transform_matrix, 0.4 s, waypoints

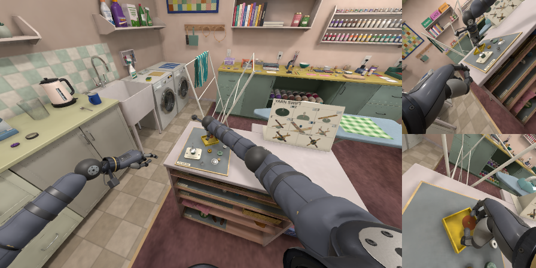R 753 -281 40, 9 9 -99, 64 -77 -1, 20, tips 17 23 107, 17 71 107, 6 45 64, -10 42 57, -22 41 52. L 585 114 99, 20 -29 -94, -54 77 -35, 0, tips 33 -78 95, 29 -109 121, 6 -40 64, -9 -37 59, -22 -37 54. Base. Head -17 40. Camera 132 -25 628, 73 -23 -64, -29 -96 0
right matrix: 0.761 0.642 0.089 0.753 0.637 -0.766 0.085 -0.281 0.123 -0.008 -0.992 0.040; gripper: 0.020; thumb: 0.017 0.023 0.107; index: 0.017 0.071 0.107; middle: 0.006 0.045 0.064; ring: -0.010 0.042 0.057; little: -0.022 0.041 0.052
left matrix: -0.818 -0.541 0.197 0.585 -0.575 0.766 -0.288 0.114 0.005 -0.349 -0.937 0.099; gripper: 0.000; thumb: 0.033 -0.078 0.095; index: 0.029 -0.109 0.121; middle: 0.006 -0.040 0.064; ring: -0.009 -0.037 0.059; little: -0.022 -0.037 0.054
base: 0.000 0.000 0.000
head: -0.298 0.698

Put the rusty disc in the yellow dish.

right matrix: 0.756 0.649 0.088 0.758 0.643 -0.761 0.086 -0.279 0.123 -0.008 -0.992 0.020; gripper: 0.005; thumb: 0.017 0.027 0.105; index: 0.017 0.067 0.106
left matrix: -0.818 -0.541 0.197 0.585 -0.575 0.766 -0.288 0.113 0.005 -0.349 -0.937 0.099; thumb: 0.033 -0.079 0.095; index: 0.029 -0.110 0.122; little: -0.022 -0.038 0.054
head: -0.296 0.698
